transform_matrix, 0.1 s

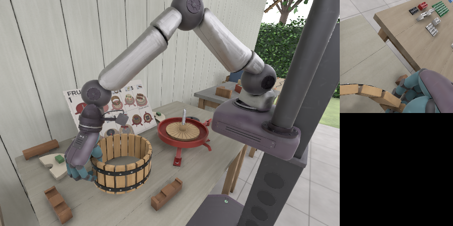R 318 527 867, 7 -26 -96, -25 93 -27, 4, tips 19 38 124, 23 60 125, 3 55 120, -13 68 122, -28 69 110. Base. Camera -70 662 1233, 58 -70 -41, -75 -66 6
matrix: -0.965 -0.252 0.074 0.318 -0.262 0.930 -0.257 0.527 -0.004 -0.267 -0.964 0.867; gripper: 0.004; thumb: 0.019 0.038 0.124; index: 0.023 0.060 0.125; middle: 0.003 0.055 0.120; ring: -0.013 0.068 0.122; little: -0.028 0.069 0.110
base: 0.000 0.000 0.000

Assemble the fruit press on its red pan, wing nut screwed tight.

matrix: -0.965 -0.253 0.072 0.317 -0.263 0.926 -0.271 0.493 0.002 -0.280 -0.960 0.933; gripper: 0.000; thumb: 0.020 0.067 0.110; index: 0.020 0.045 0.119; middle: 0.005 0.044 0.114; ring: -0.012 0.068 0.121; little: -0.027 0.069 0.110
